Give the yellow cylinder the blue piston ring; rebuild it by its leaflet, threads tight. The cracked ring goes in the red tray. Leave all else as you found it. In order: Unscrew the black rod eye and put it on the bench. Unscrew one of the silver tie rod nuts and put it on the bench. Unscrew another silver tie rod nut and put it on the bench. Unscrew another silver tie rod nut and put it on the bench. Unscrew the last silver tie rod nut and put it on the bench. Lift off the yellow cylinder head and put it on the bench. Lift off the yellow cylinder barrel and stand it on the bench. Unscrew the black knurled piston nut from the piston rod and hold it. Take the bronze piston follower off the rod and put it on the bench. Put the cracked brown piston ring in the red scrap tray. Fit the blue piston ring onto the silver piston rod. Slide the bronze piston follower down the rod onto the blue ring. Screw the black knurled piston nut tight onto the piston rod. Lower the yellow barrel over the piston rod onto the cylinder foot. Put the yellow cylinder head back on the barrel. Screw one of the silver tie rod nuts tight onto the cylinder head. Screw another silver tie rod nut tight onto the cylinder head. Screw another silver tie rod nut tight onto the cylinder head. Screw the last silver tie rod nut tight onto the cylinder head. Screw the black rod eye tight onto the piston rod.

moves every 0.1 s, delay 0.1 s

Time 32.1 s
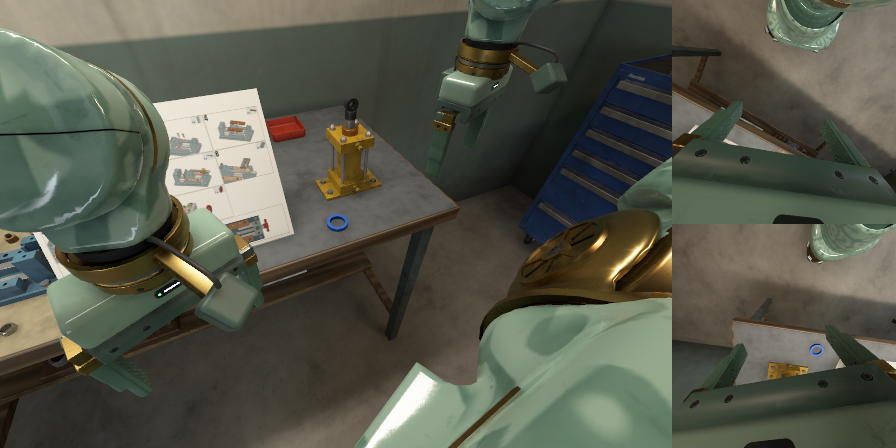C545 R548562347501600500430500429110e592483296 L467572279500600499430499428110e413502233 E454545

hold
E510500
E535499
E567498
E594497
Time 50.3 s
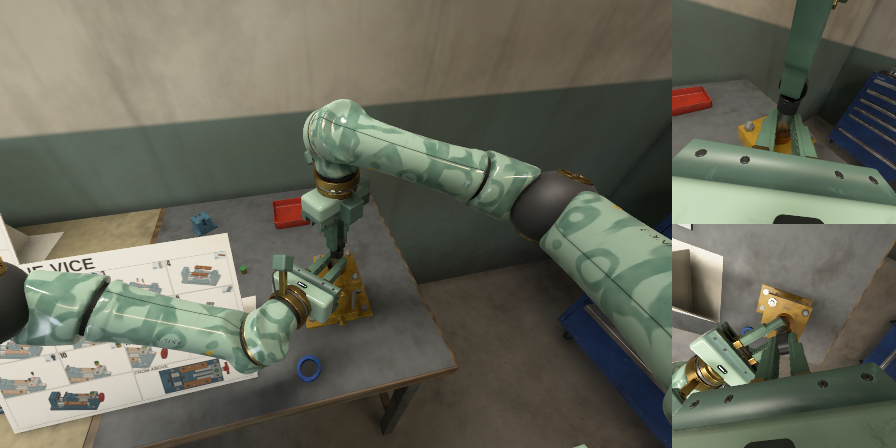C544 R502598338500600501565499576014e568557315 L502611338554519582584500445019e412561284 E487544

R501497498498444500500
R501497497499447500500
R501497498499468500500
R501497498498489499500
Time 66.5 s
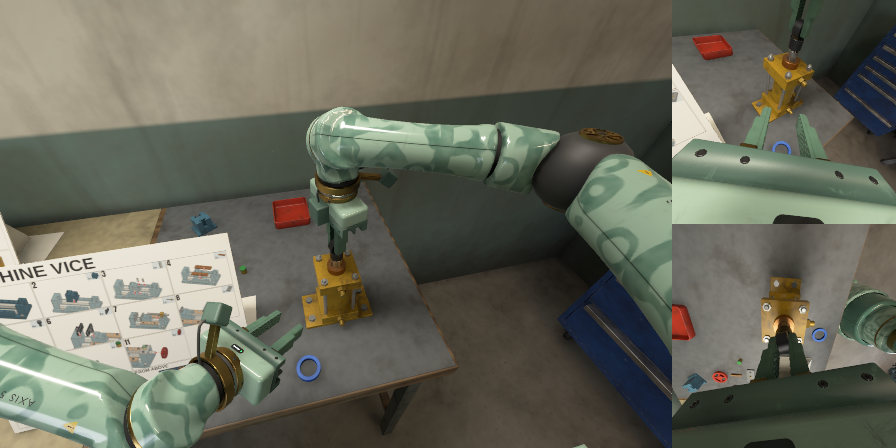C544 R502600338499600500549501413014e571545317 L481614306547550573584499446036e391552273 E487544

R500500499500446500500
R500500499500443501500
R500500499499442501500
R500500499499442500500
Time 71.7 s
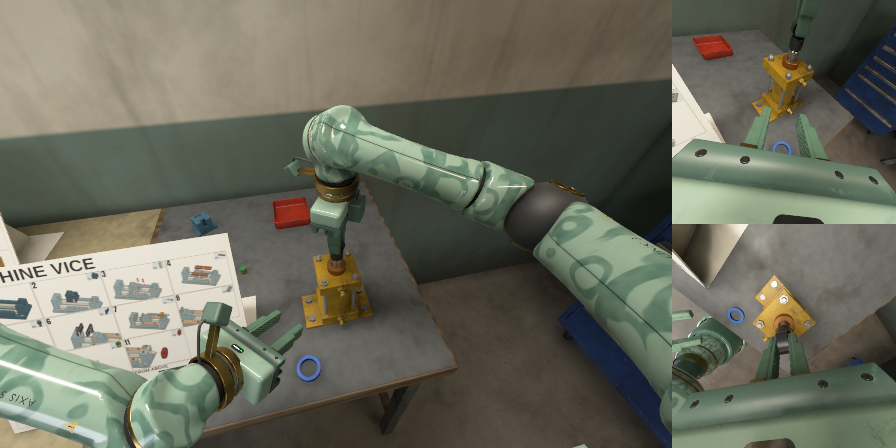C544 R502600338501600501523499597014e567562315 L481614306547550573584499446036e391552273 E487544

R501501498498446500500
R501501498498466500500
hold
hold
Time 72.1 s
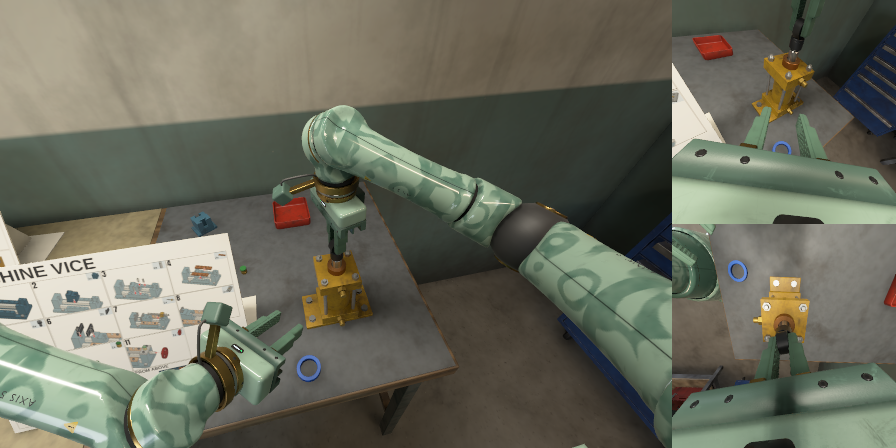C544 R502600338501600501452499588014e565568313 L481614306547550573584499446036e391552273 E487544

hold
R500501498498500500528
hold
hold
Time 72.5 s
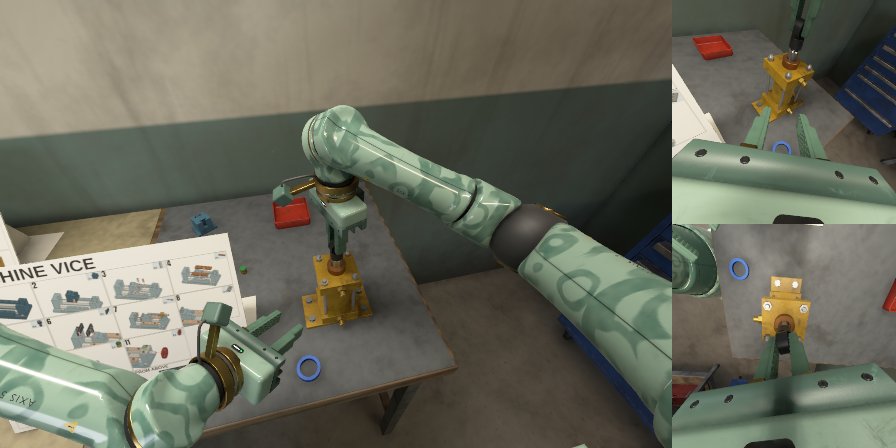C544 R502600338501600501450500587032e564568313 L481614306547550573584499446036e391552273 E487544

hold
R500499499500514499500
R500499499500538499500
R500499500500553500500e506488504
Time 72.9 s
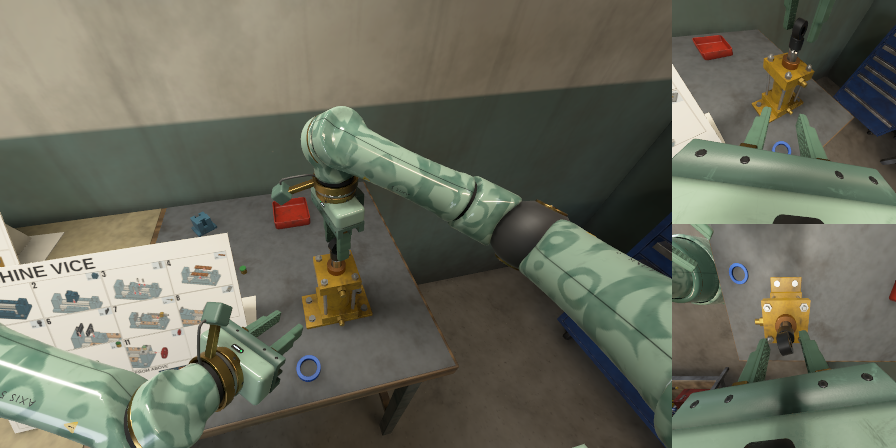C544 R502600338502600500466501594042e564567313 L481614306547550573584499446036e391552273 E487544

R501499500501558500500
R500499500501558499500
R500499500500557500500
R500499500500557500500
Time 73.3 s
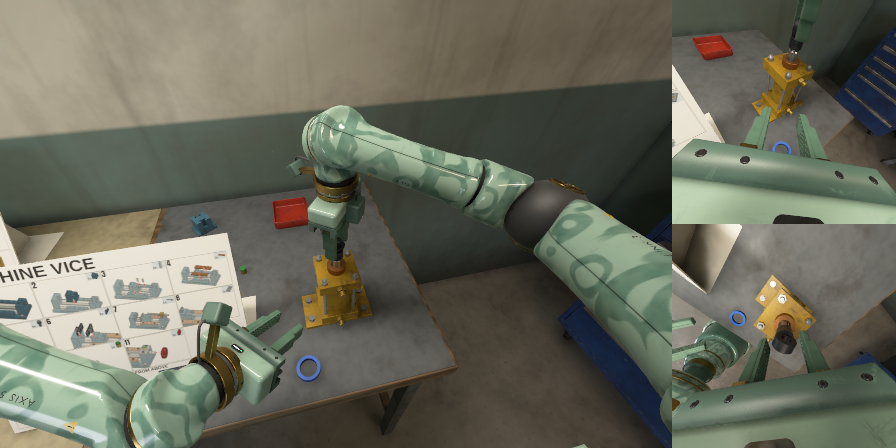C544 R502600338501600499551500586042e567561315 L481614306547550573584499446036e391552273 E487544

R500499500500558500500e503487503
R500499500500558500500
R500499499501557500500
R500499499501557499500
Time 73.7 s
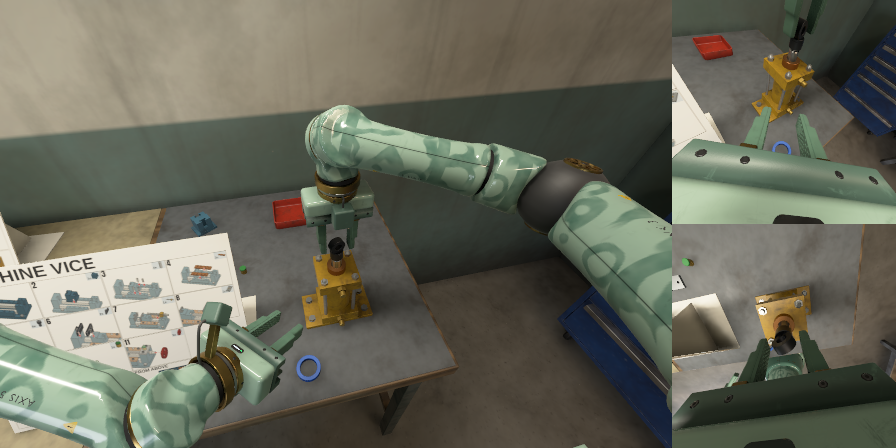C544 R502600338499600499599501513042e569554316 L481614306547550573584499446036e391552273 E487544

R500499500500558500500
R500499501500559500500
R500499500500558500500
R500499500500544500466
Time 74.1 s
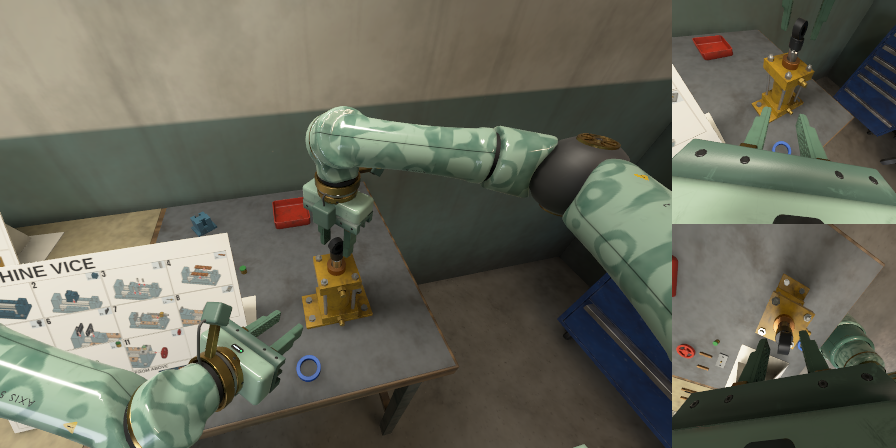C544 R501600338499600501573501431042e571547317 L481614306547550573584499446036e391552273 E487544

R501499500500521500500
hold
R500499500
R500499499500486500500
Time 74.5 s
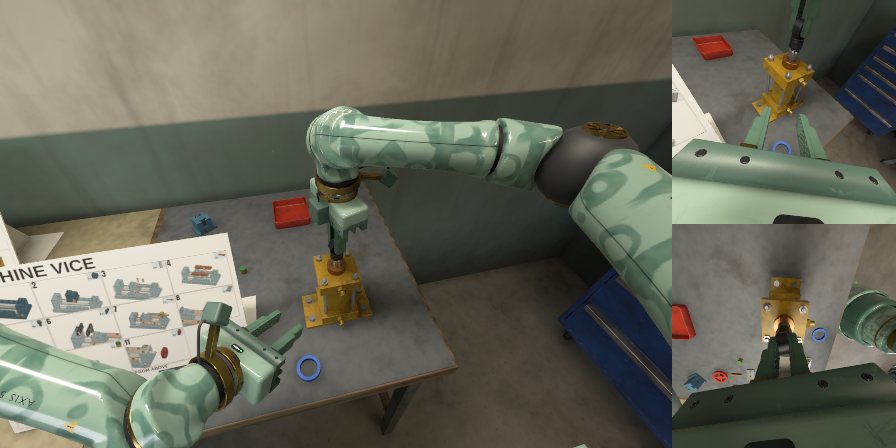C544 R502600338499600501549501413014e571544317 L481614306547550573584499446036e391552273 E487544

R500499499500463500500
R500499499500447500500
R500499499500442501500e499519498
R500499499499442501500
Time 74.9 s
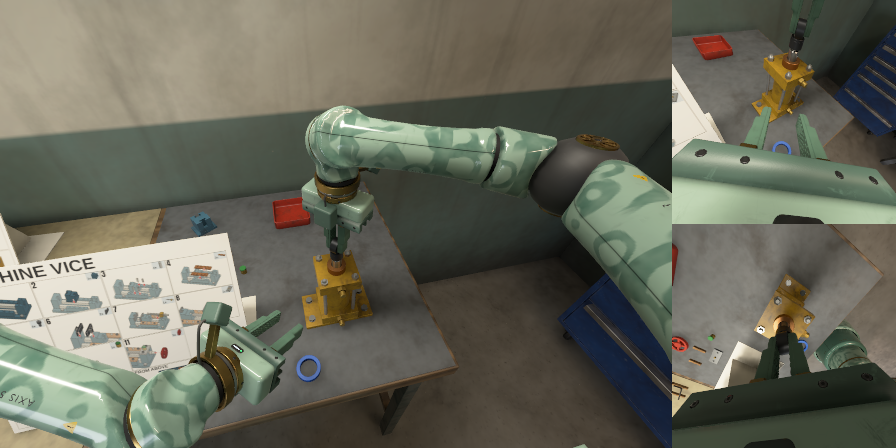C544 R502600338499600500589501455014e570547317 L481614306547550573584499446036e391552273 E487544

R500499499499441500500
R500500498499441500500
R500500498499443501500
R501500498499442501500
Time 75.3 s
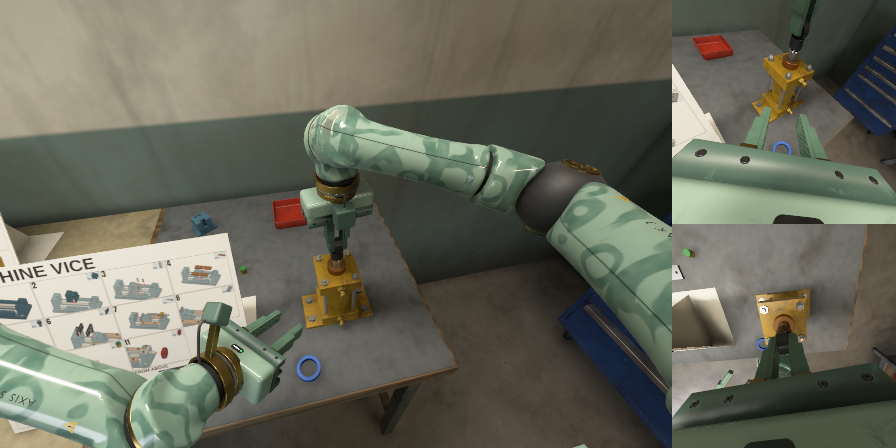C544 R502600338500600500590500543014e569555316 L481614306547550573584499446036e391552273 E487544

R501500498499442500500
R501500498499442500500e494517496
R501500498498442500500
R501500498498441500500
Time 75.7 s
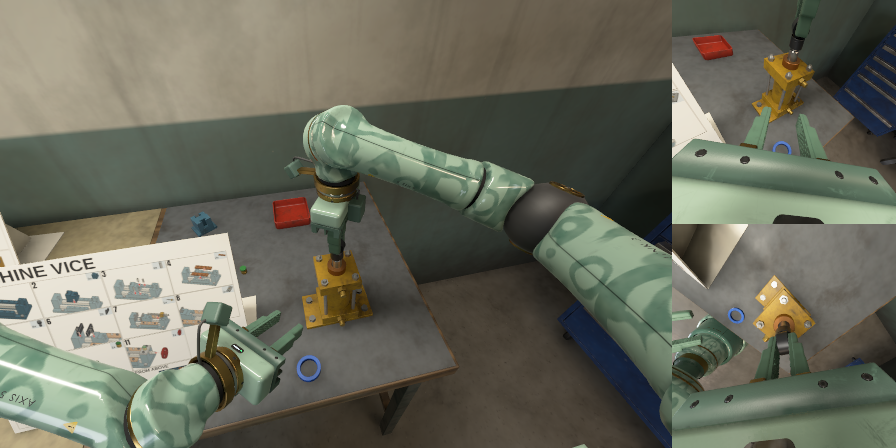C544 R502600338501600501512499599014e567563314 L481614306547550573584499446036e391552273 E487544

R501500498498442500500
R501500498498456500500
R501500498499479500500
hold
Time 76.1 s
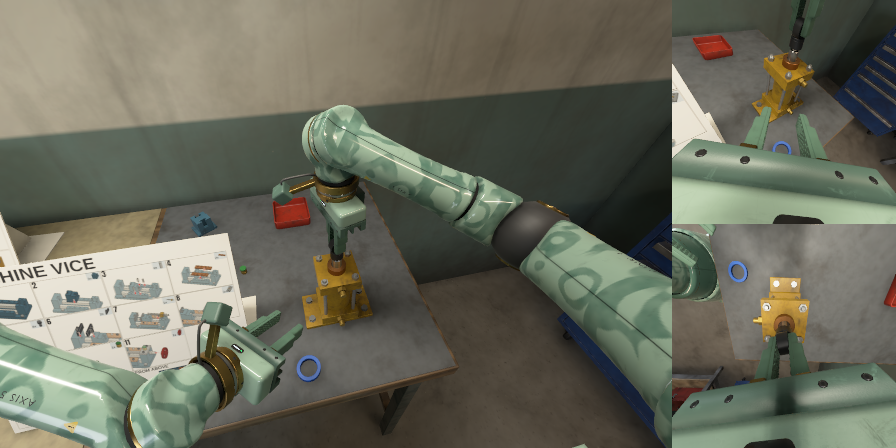C544 R502600338501600501451499587014e565568313 L481614306547550573584499446036e391552273 E487544

hold
R501500498498501499528
hold
hold
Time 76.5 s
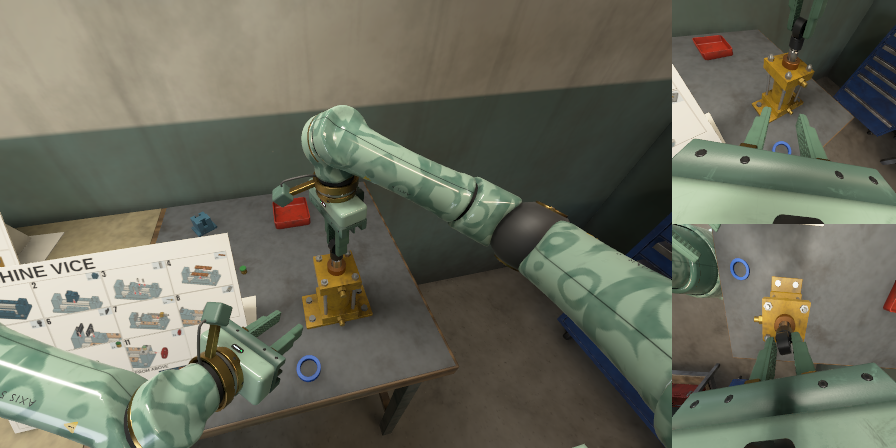C544 R502600338501600500450500587038e565568313 L481614306547550573584499446036e391552273 E487544

hold
R500500499500504500500e499503499
R500500499500525500500
R500499500500547500500
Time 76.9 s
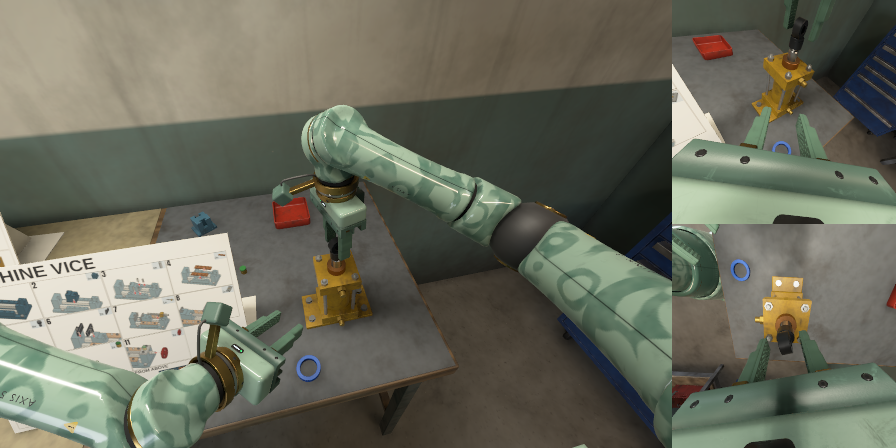C544 R502600338501600500458501591042e564568313 L481614306547550573584499446036e391552273 E487544

R500499500501556499500
R500499500501558499500
R500499500500558500500e506487503
R500499500500558500500
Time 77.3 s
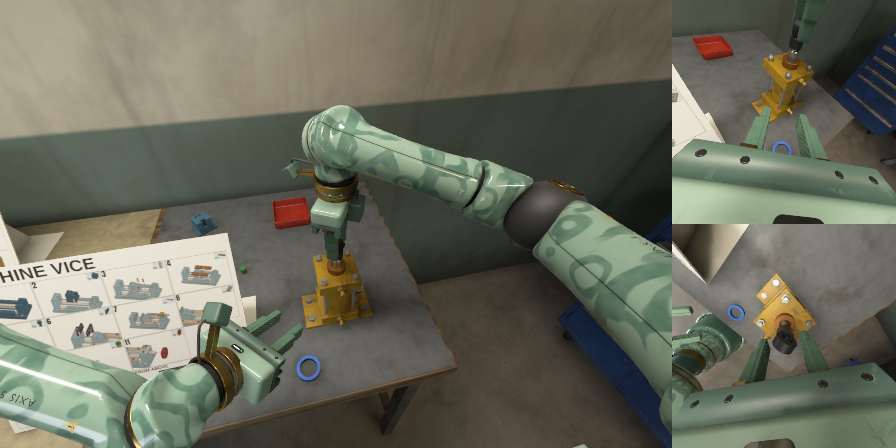C544 R502600338501600499541500591042e567561315 L481614306547550573584499446036e391552273 E487544

R500499500501558500500
R500499500501557500500
R500499500500558500500
R500499500500559500500
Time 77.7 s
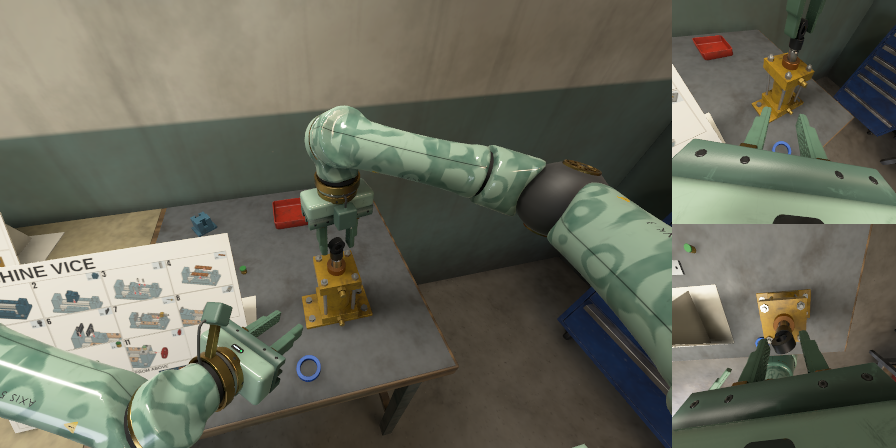C544 R502600338499600500597501525042e569555316 L481614306547550573584499446036e391552273 E487544

R500499500500558500500
R500499500500558500500
R500499500500558500500
R500499500500553500466e500489501
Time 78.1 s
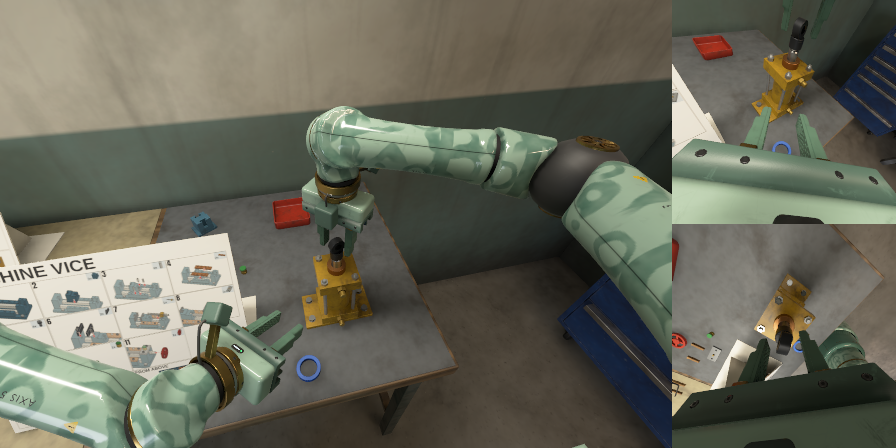C544 R501600338499600500580501440042e571548317 L481614306547550573584499446036e391552273 E487544

R500499499500533500500
R500499499500512500500
hold
R500499500500496500500
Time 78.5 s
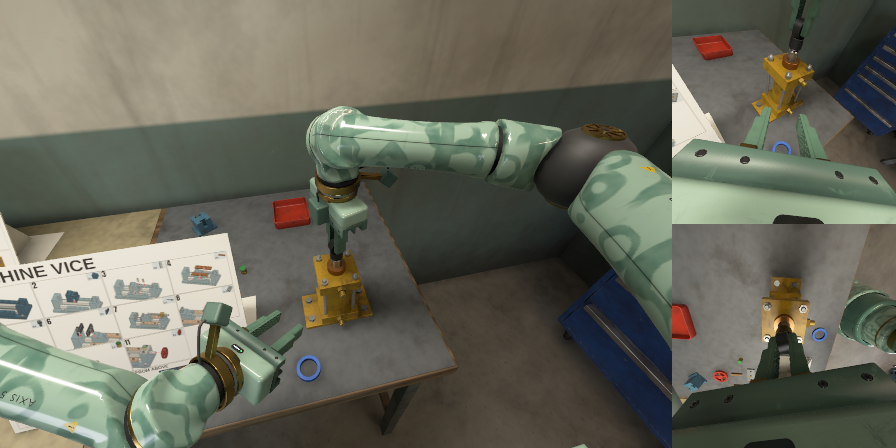C544 R501600338499600501549501413014e571544317 L481614306547550573584499446036e391552273 E487544

R500499499500477500500
R500499499500458500500
R500500499500450500500
R500500499500449500500
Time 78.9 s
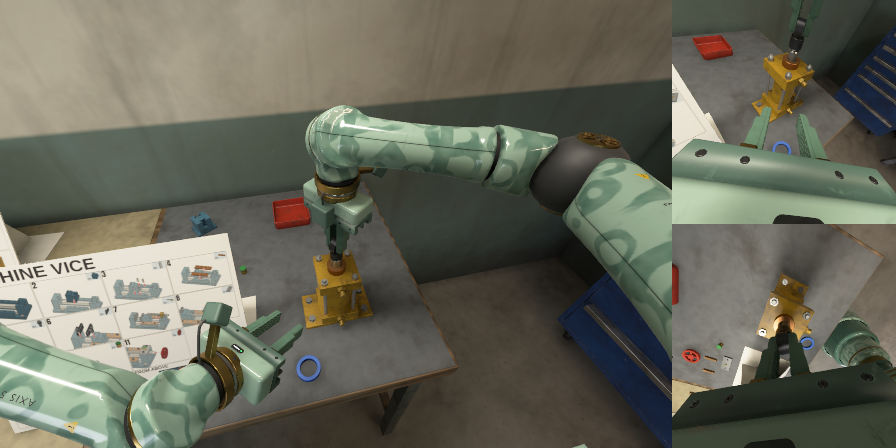C544 R501600338499600500581501441014e570547317 L481614306547550573584499446036e391552273 E487544

R501500499500448501500
R501500499499448501500
R500500499499449500500
R500500498499453500500
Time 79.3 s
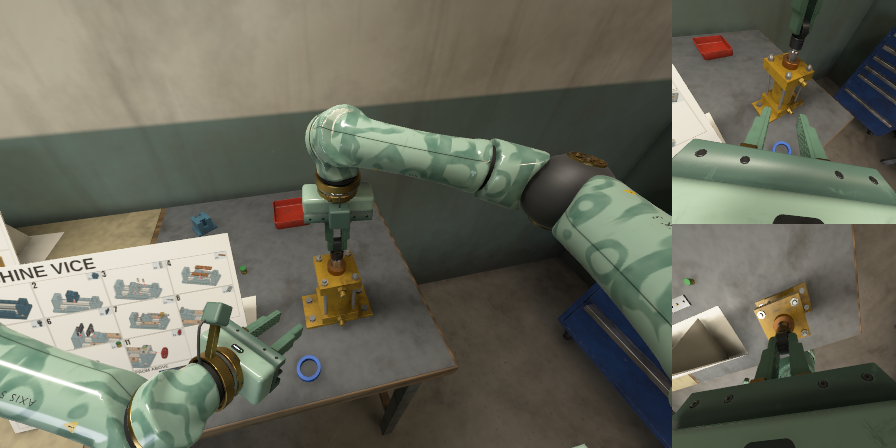C544 R502600338499600500599501517014e570552317 L481614306547550573584499446036e391552273 E487544

R500500498499470500500
R501500498499490500500
hold
hold
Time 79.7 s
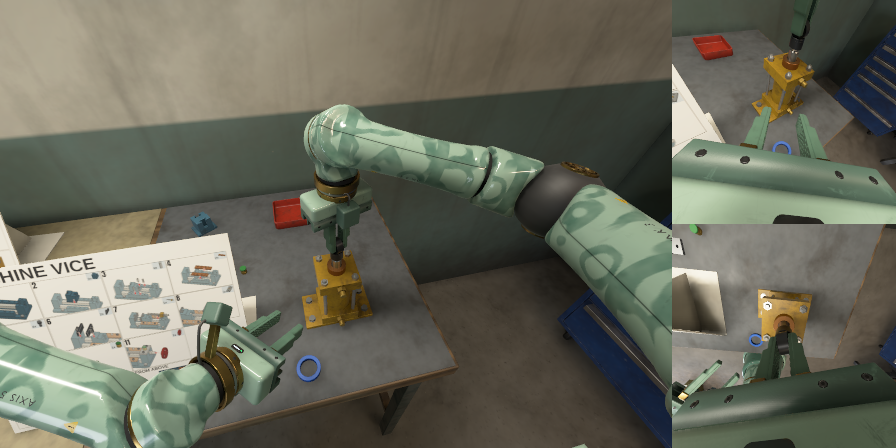C544 R502600338500600500586500551014e569555316 L481614306547550573584499446036e391552273 E487544

R500500499499500500528
hold
R501500499
hold
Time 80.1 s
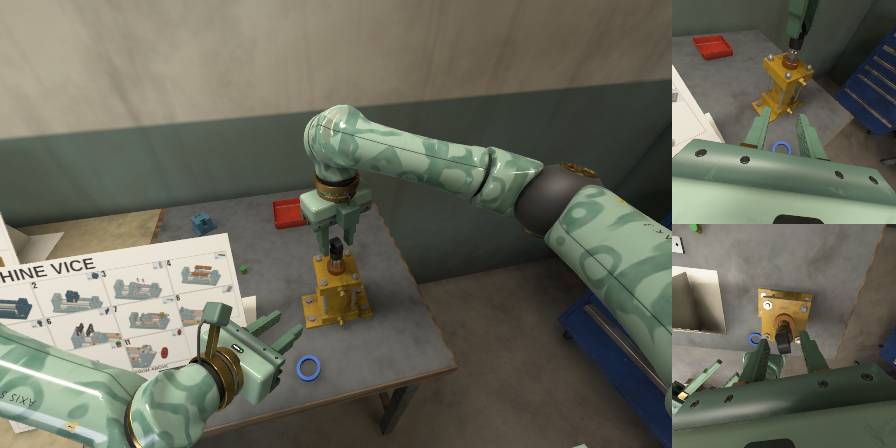C544 R501600338500600499586500552042e569556316 L481614306547550573584499446036e391552274 E487544

R500499500500514500500
R500499500500538500500e503494501
R500499499500553500500
R500499500500557500500
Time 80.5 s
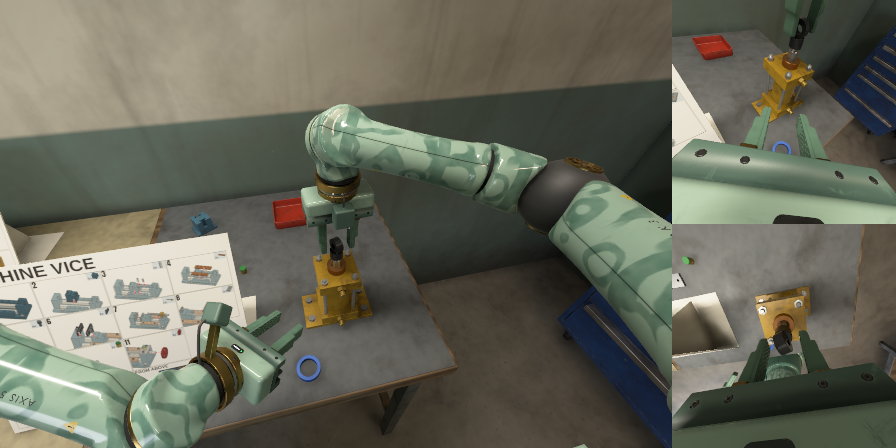C544 R502600338499600499600501504042e570552317 L481614306547550573584499446036e391552273 E487544

R500499500500558500500
R500499500500558499500
R500499500500558499500
R500499500500558500500
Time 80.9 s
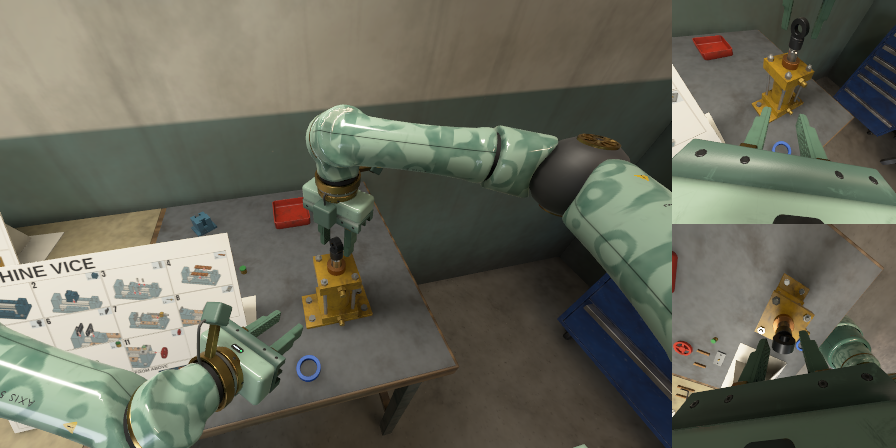C544 R502600338499600500574501433042e571547317 L481614306547550573584499446036e391552273 E487544

R500499500501558500500
R500499500501558500500
R500499500500558500500
R500499500500557500500
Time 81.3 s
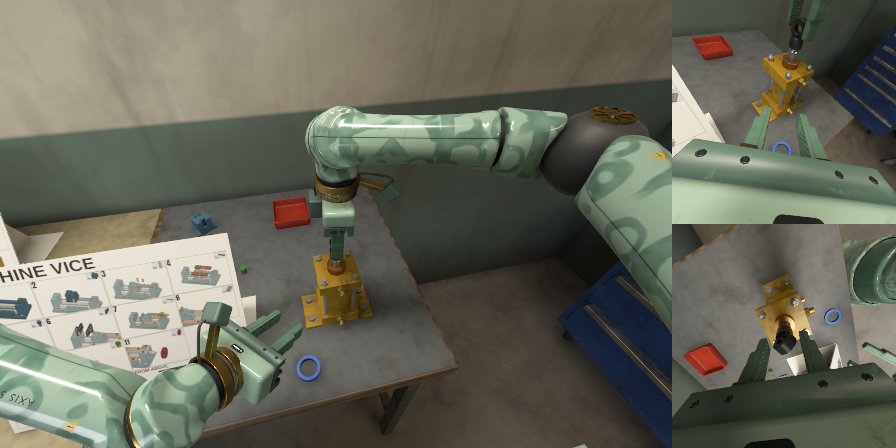C544 R502600338499600502494502400042e570540318 L481614306547550573584499446036e391552273 E487544

R500499500500558500500
R500499499500558501500
R500499499500545500466
R500499499500521500500
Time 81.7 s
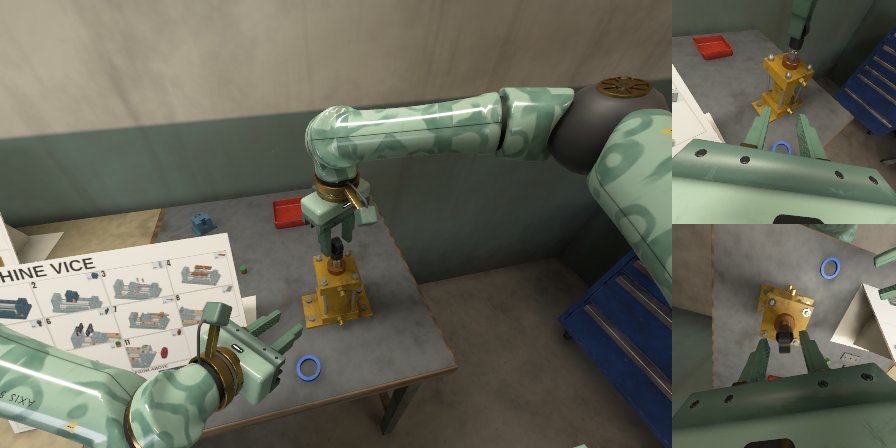C544 R502600338500600502419501441042e569532317 L481614306547550573584499446036e391552273 E487544

hold
R501500500
R501500500500488500500
R501500500500468500500
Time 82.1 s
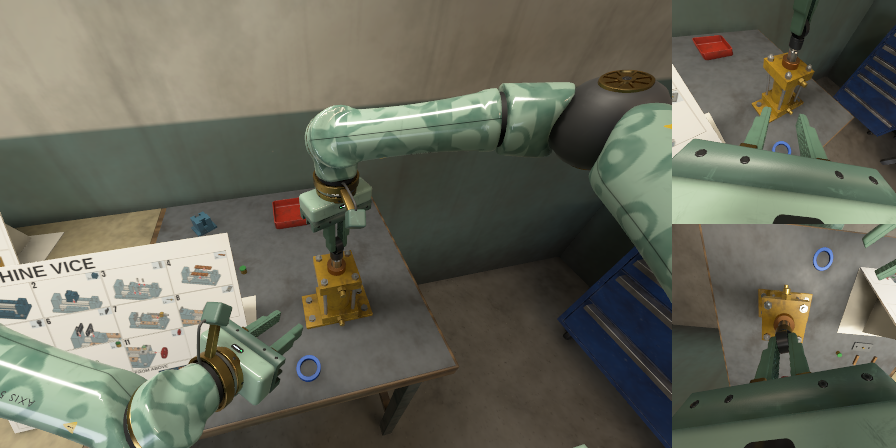C544 R501600338500600501415501447014e569531317 L481614306547550573584499446036e391552273 E487544

R501500500500455500500
R501500500500451499500
R501500499500450499500
R501500499500450500500
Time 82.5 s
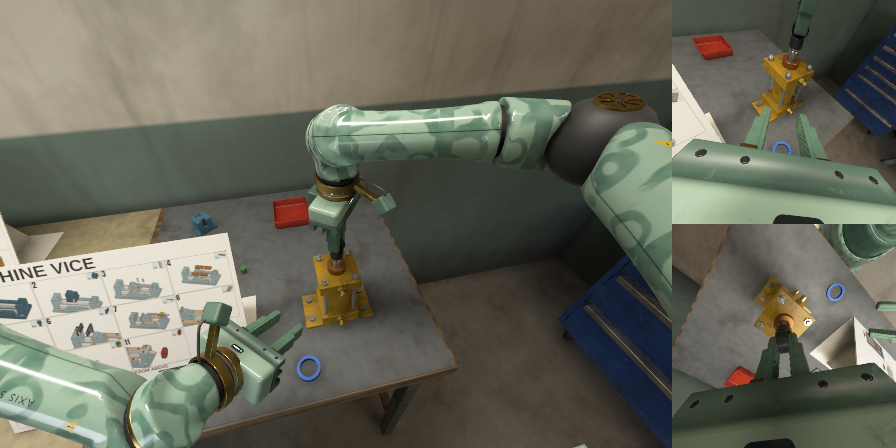C544 R501599338499600501467501405014e570536318 L481614306547550573584499446036e391552273 E487544

R501500500500450500500
R501500500500451500500
R501500499501451500500
R501500499501450500500
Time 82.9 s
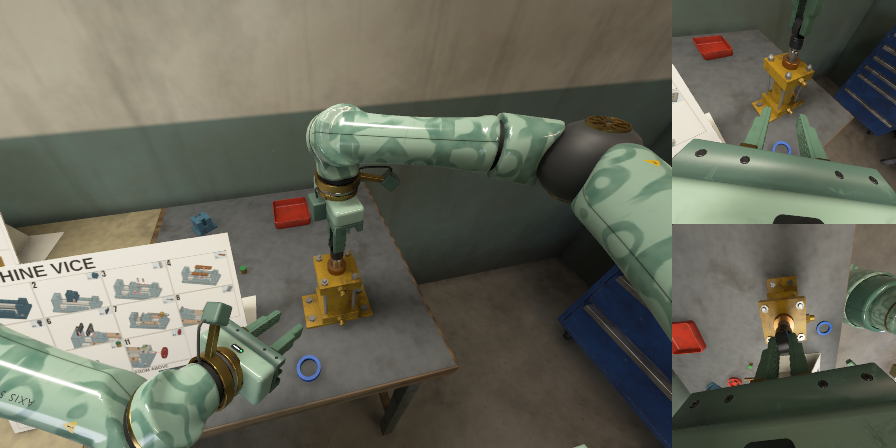C544 R502599338499600500542501409014e571542318 L481614306547550573584499446036e391552274 E487544

R501498500500461500500
R500495500500482500500
R500493500
hold
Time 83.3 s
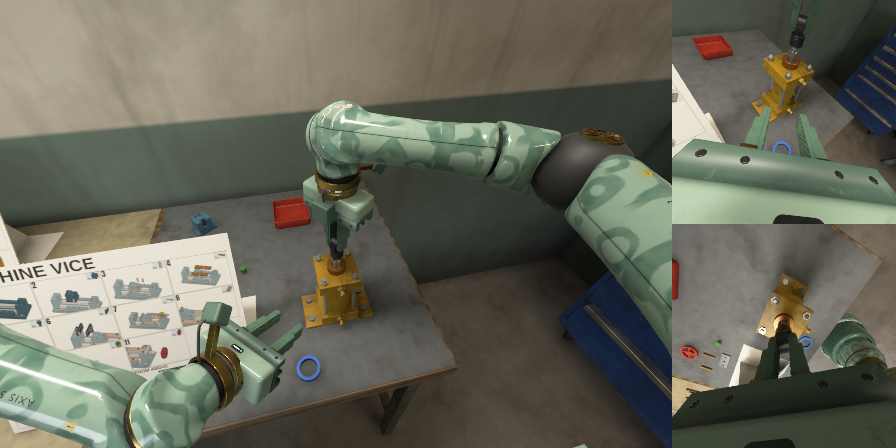C544 R501598338499600500578501437014e571546317 L481614306547550573584499446036e391552273 E487544

hold
hold
R500491498
R502484497500502500500
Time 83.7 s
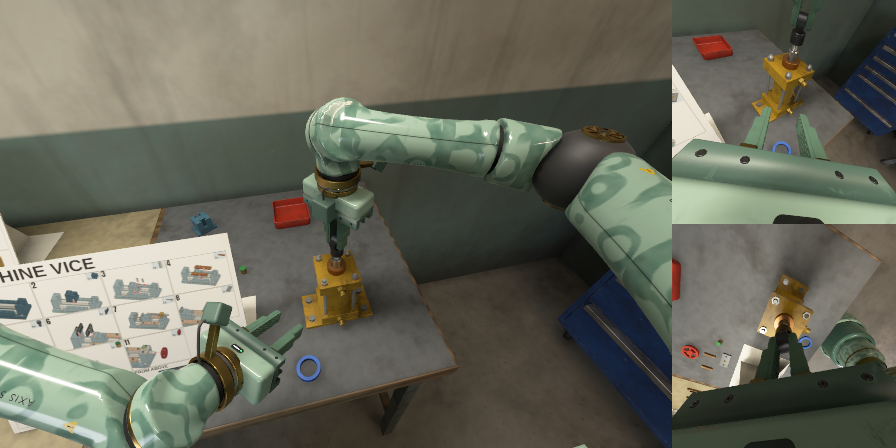C544 R502596338499600500577501437014e571544317 L481614306547550573584499446036e391552273 E487544

R507490493500506500500
R512501487500511500500
R518515481500518500500
R522526477500523500500
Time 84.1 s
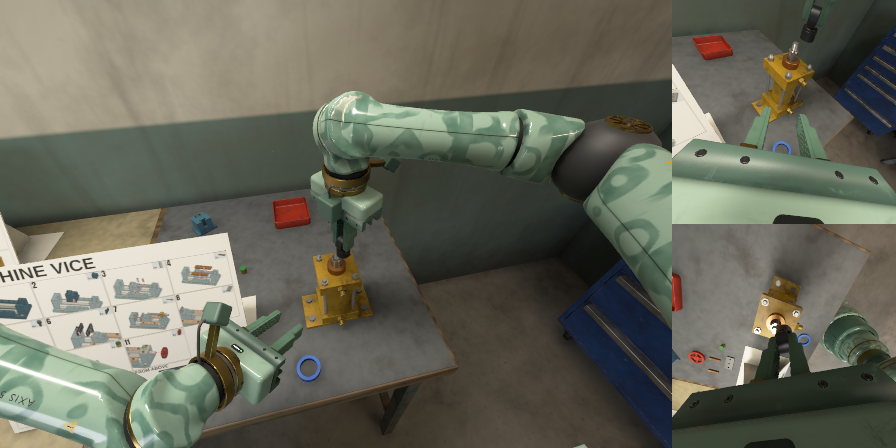C544 R505595334499600501568502427014e574542317 L481614306547550573584499446036e391552273 E487544

R523534476500525500500e524518492
R521537477499526500500
R519541479499527500500
R517543482500527499500
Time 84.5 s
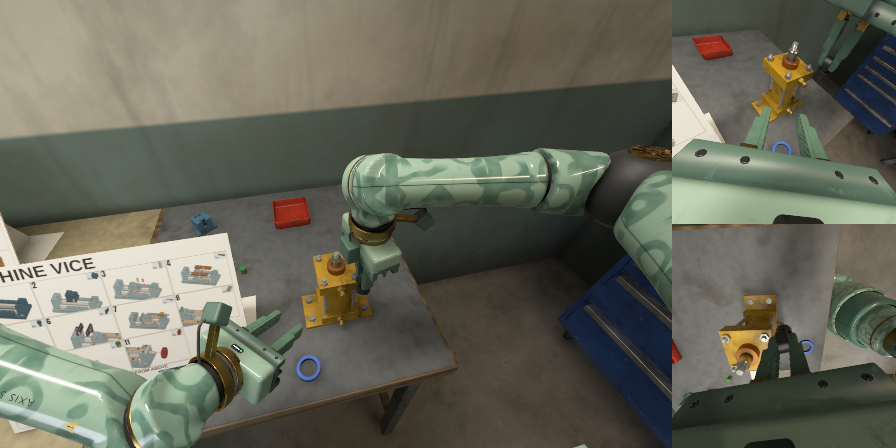C544 R515611324499600501534501406014e585549313 L481614306547550573584499446036e391552273 E487544

R513545486500526500500
R509547489500526500500
R505545495500526500500
R502543498500524500500
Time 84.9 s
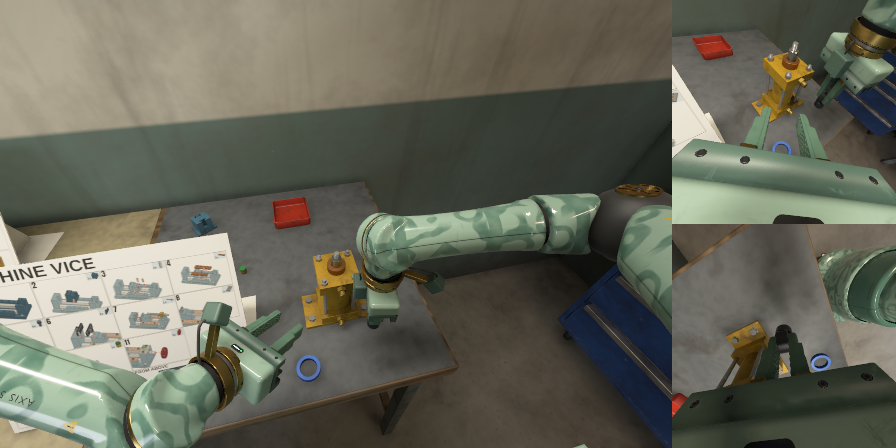C544 R520632318499600501494501400014e589559310 L481614306547550573584499446036e391552273 E487544

R500534499500518500500
R500523500501511501500
R500514500501505501500
R500510500500502500500
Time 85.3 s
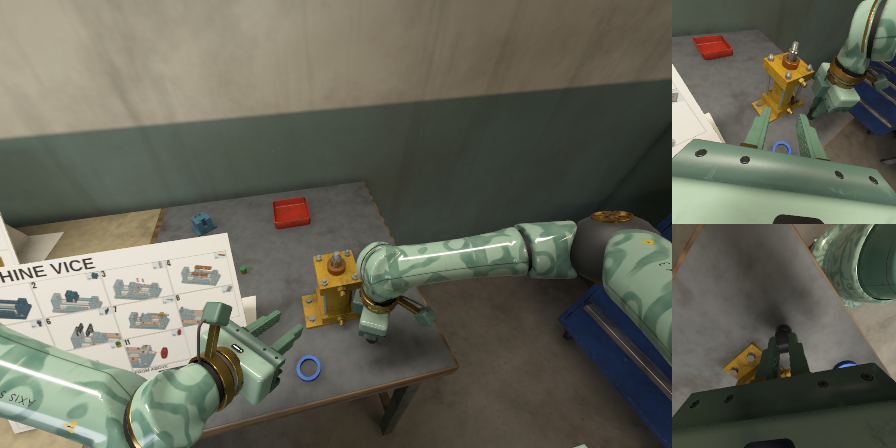C544 R520646318499600501470501405014e588568307 L481614306547550573584499446036e391552273 E487544

hold
R500503500
hold
hold
hold
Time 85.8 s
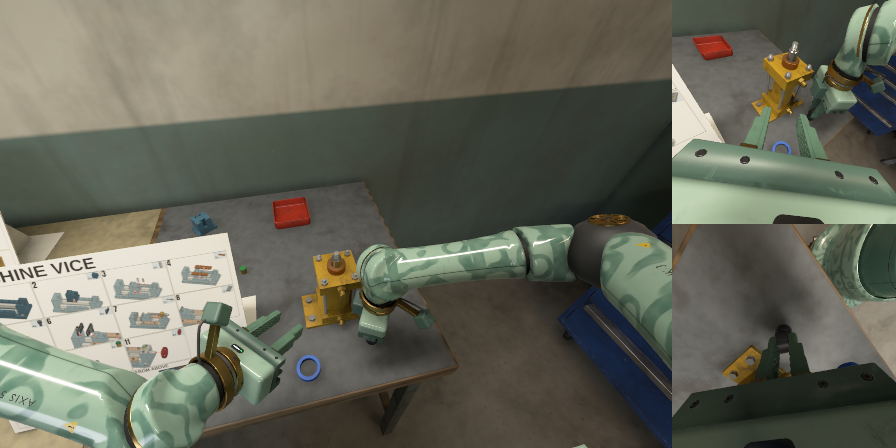C544 R520647318499600501469500405014e587569307 L481614306547550573584499446036e391552274 E487544

R500504500500500500528
hold
hold
hold
R500491499
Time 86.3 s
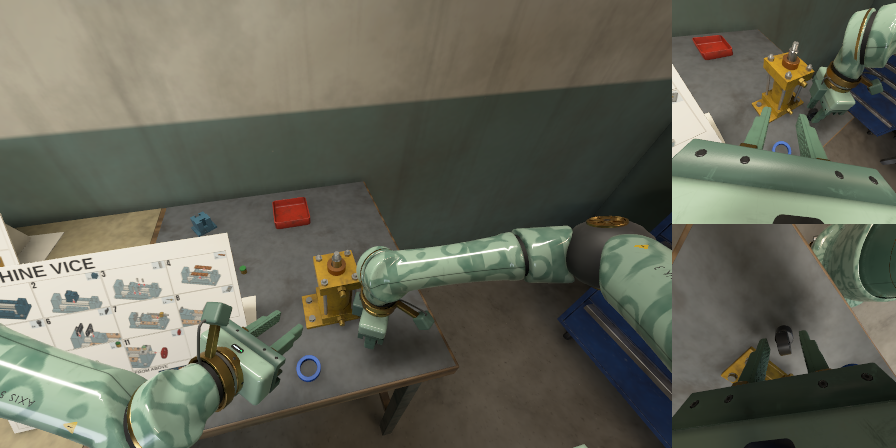C544 R520648318499600500469500405042e587569307 L481614306547550573584499446036e391552273 E487544

R500479500501502500500
R500468500500515500500
R500461500499534500500
R498457501499546500500
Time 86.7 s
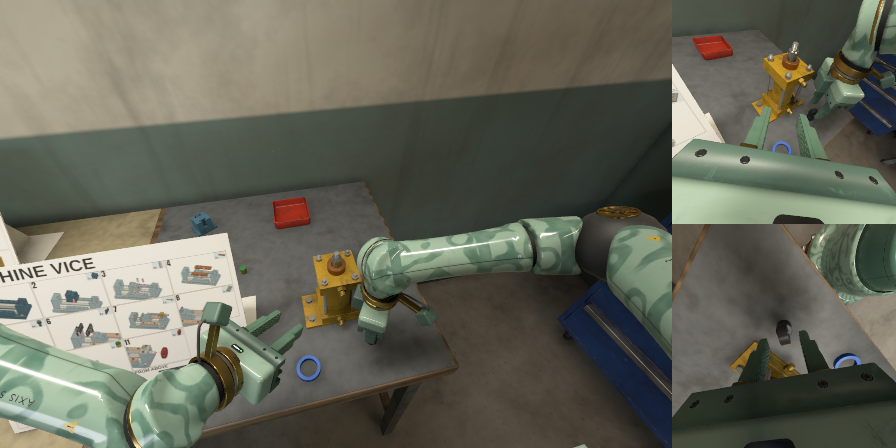C544 R520640318499600501460501408042e589565308 L481614306547550573584499446036e391552273 E487544

R494457502500549500500
R488459505500550500479
R480462508499551500500
R474466511499550501500
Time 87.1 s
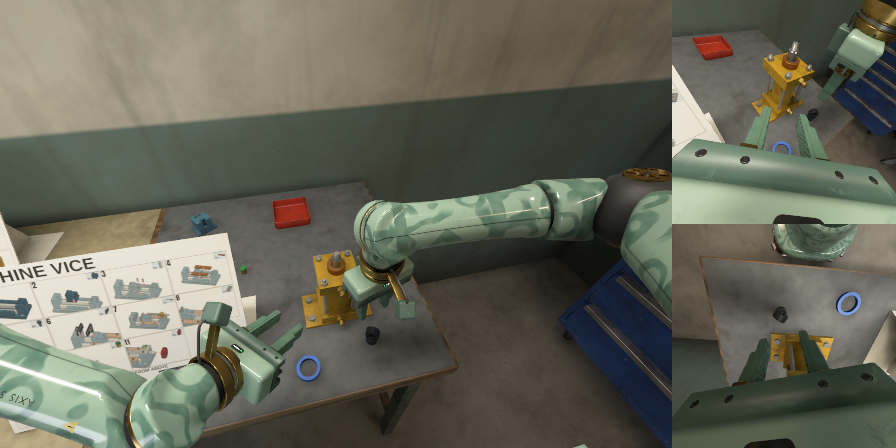C544 R517621319499600502409500459040e588553312 L481614306547550573584499446036e391552274 E487544

R469471513499551501500
R468477513499548500500
R468483513500544500500
R473492511500537501500
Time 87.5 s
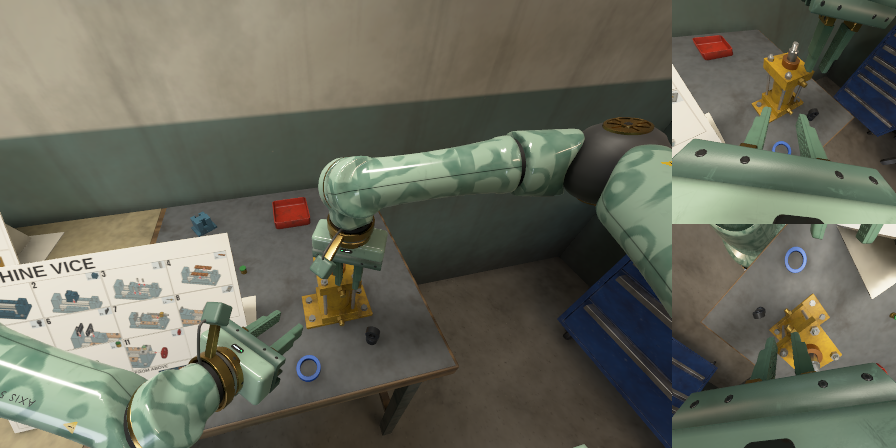C544 R505609325500600501406499535021e575541317 L481614306547550573584499446036e391552273 E487544

R481502508500528501500
R489509505500518501500
R496512501500509501500
R500510500501504500500
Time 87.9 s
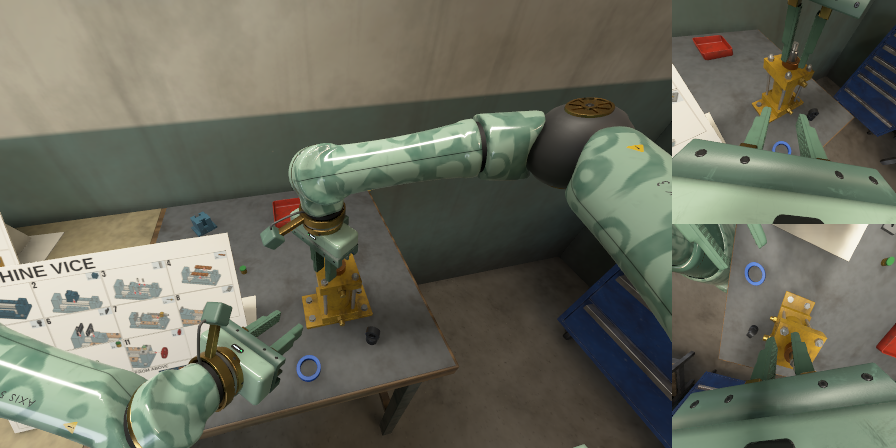C544 R496609329499600500430499572021e565538318 L481614306547550573584499446036e391552273 E487544

R500504500501501500500
hold
hold
hold
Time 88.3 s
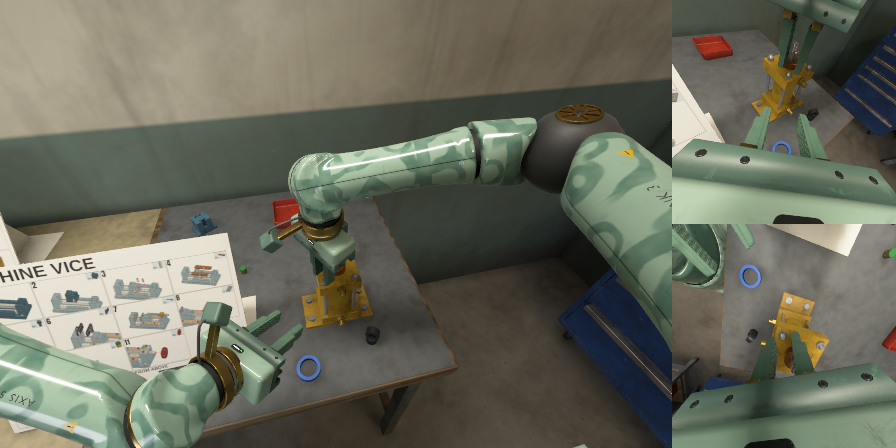C544 R495611329499600501433499574021e564539318 L481614306547550573584499446036e391552273 E487544

hold
R501505499500501500500
R501510498499503500500
R501511498
R500508499
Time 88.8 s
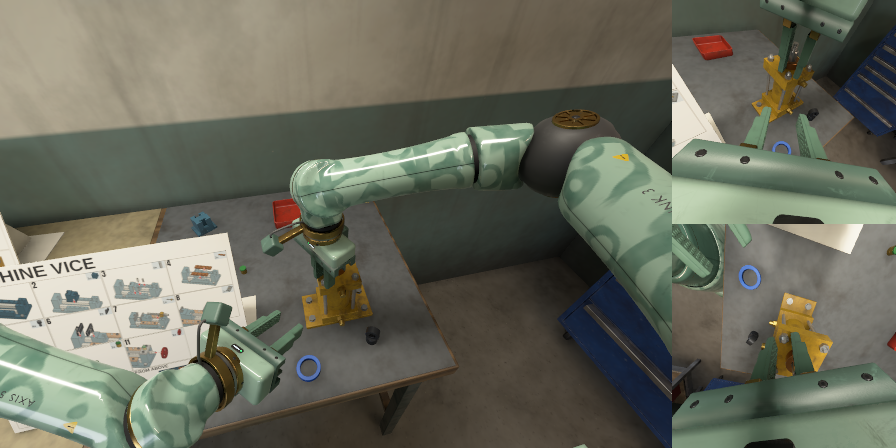C544 R496615329499600500435500576021e564541318 L481614306547550573584499446036e391552273 E487544

R500504500
R500501500501500500487
hold
R500499499500500500500
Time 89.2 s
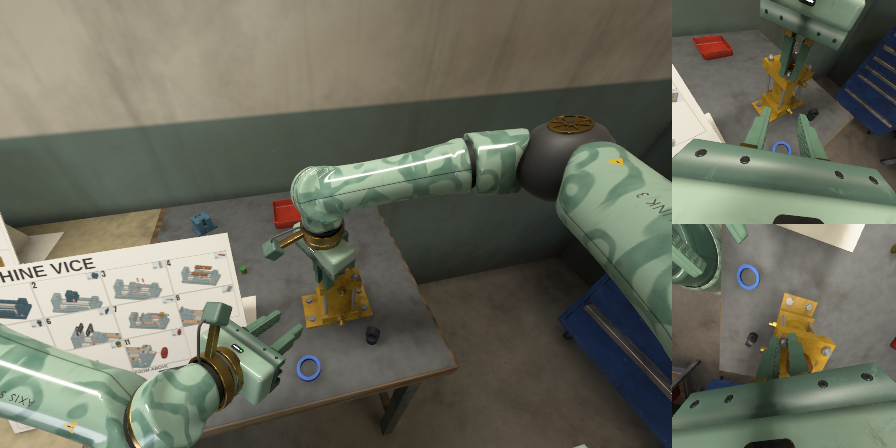C544 R496616329499600501435499576013e564542318 L481614306547550573584499446036e391552273 E487544

hold
R500499499500496500495
R500499499500476500500
R500499499500454500500
R500499499499444500500
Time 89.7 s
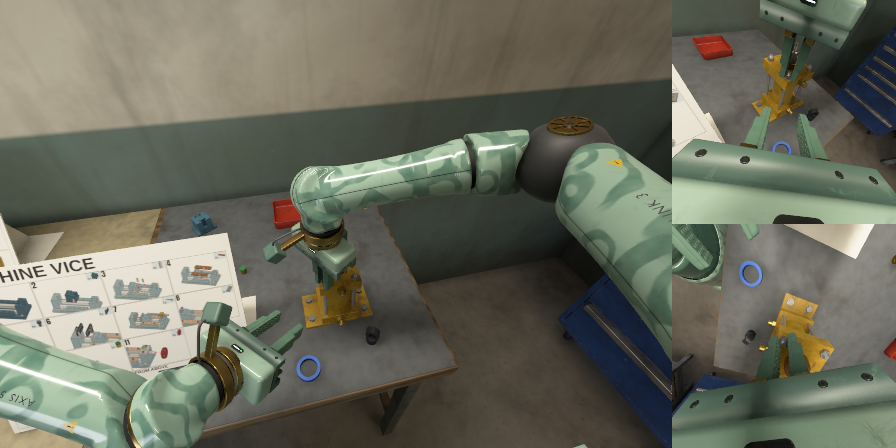C544 R496616329499600501424499564012e564543318 L481614306547550573584499446036e391552273 E487544

R500499499499442500500
R500500498500442500500e503516498
R500500498500442500500
R500500498499442500500
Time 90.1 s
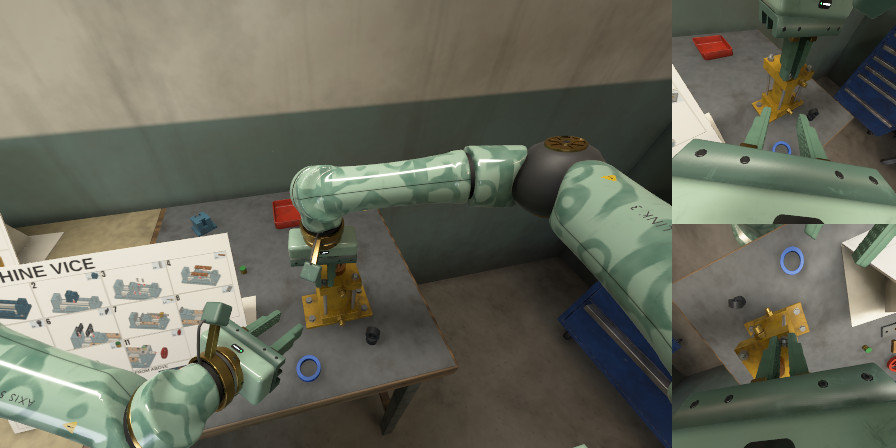C544 R496616329500600500402500482012e565549317 L481614306547550573584499446036e391552273 E487544

R500500498499442500500
R501500498499442500500
R501500498499443501500
R501500498499443501500
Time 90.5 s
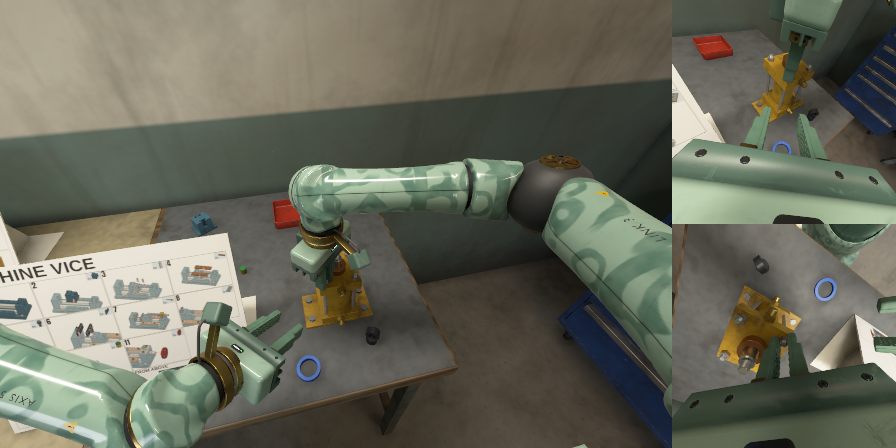C544 R496616329500600500453500412012e566554317 L481614306547550573584499446036e391552273 E487544

R501500498499442500500
R501500498500441500500e499514497
R501500498500443500500
R501500498499443500500
